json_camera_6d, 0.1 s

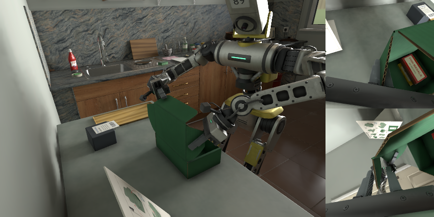R 9 -32 810, 25 46 -85, 28 81 52, 30. L 101 125 671, -66 65 38, 9 -43 90, 2. Base. Camera 549, -6 -90 -42
{"right": {"position": [0.009, -0.032, 0.810], "rotation": [-0.929, 0.363, -0.072, 0.276, 0.809, 0.519], "gripper": 0.030}, "left": {"position": [0.101, 0.125, 0.671], "rotation": [-0.744, -0.630, -0.222, 0.094, -0.427, 0.899], "gripper": 0.002}, "base": [0.000, 0.000, 0.000]}

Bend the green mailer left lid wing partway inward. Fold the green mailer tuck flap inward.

{"right": {"position": [0.009, -0.033, 0.809], "rotation": [-0.925, 0.374, -0.072, 0.284, 0.805, 0.521], "gripper": 0.030}, "left": {"position": [0.101, 0.125, 0.670], "rotation": [-0.745, -0.628, -0.224, 0.091, -0.428, 0.899], "gripper": 0.000}, "base": [0.000, 0.000, 0.000]}
